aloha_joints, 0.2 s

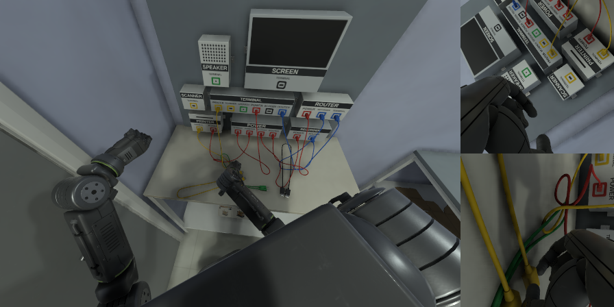R joints -2 4 -16 99 -39 -72 5, 456 -239 857, -5 -64 -77, 100 2 -9, 6, tips 14 26 90, 15 51 91, 5 38 54, -8 35 48, -18 34 44. L joints 11 2 -6 130 33 -62 -102, 539 98 1179, 98 5 -18, -5 100 0, 14, tips 14 -21 90, 14 -58 91, 5 -37 62, -8 -34 55, -18 -33 50. Torso joints 854. Base. Head -25 52. Camera 120 -31 1517, 56 -26 -79, -42 -91 0
[0.188, 0.030, -0.105, 2.266, 0.578, -1.087, -1.778, 0.17, 0.014, -0.021, 0.090, 0.014, -0.058, 0.091, 0.005, -0.037, 0.062, -0.008, -0.034, 0.055, -0.018, -0.033, 0.050, -0.034, 0.062, -0.282, 1.734, -0.683, -1.249, 0.085, 0.07, 0.014, 0.026, 0.090, 0.015, 0.051, 0.091, 0.005, 0.038, 0.054, -0.008, 0.035, 0.048, -0.018, 0.034, 0.044, 0.854, 0.000, 0.000, 0.000, -0.434, 0.908]

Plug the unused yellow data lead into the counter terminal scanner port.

[0.189, 0.030, -0.106, 2.265, 0.578, -1.087, -1.778, 0.18, 0.014, -0.021, 0.090, 0.014, -0.058, 0.091, 0.005, -0.037, 0.062, -0.008, -0.035, 0.054, -0.018, -0.033, 0.050, -0.006, 0.097, -0.279, 1.711, -0.615, -1.199, 0.032, 0.00, 0.016, 0.030, 0.088, 0.016, 0.047, 0.090, 0.005, 0.038, 0.054, -0.008, 0.035, 0.049, -0.018, 0.034, 0.044, 0.853, 0.000, 0.000, 0.000, -0.434, 0.908]
